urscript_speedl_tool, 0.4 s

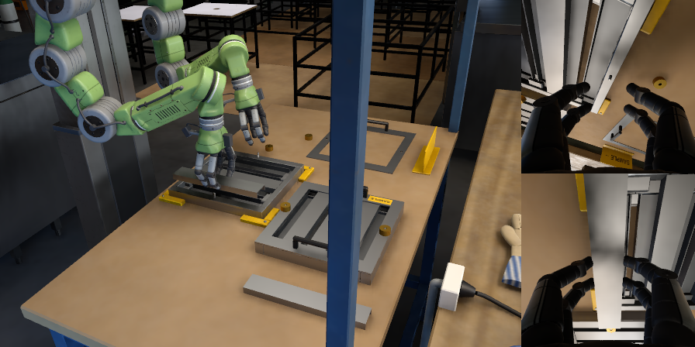R -147 628 1090, -1 100 -1, 46 1 89, 37, tips 18 -26 146, 18 27 146, -18 27 146, -18 -27 146. L -40 611 1302, 23 96 -19, 15 16 98, 51, tips 18 33 146, 18 -34 146, -18 -34 146, -18 33 146. Base. Camera 709, -3 49 87, 100 5 0

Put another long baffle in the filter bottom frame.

speedl(in_tool([0.006, 0.096, 0.039, 0.00, 0.00, 0.00]), a=5) # right
rq_move(210) # right
set_thumb([0.000, 0.000, 0.000]) # right
set_index([0.000, 0.000, 0.000]) # right
set_middle([0.000, 0.000, 0.000]) # right
set_ring([0.000, 0.000, 0.000]) # right
speedl(in_tool([-0.012, 0.026, -0.005, 0.01, -0.06, -0.08]), a=5) # left
rq_move(151) # left
set_thumb([0.000, 0.000, 0.000]) # left
set_index([0.000, 0.000, 0.000]) # left
set_middle([0.000, 0.000, 0.000]) # left
set_ring([0.000, 0.000, 0.000]) # left
set_base([0.000, 0.000, 0.000])
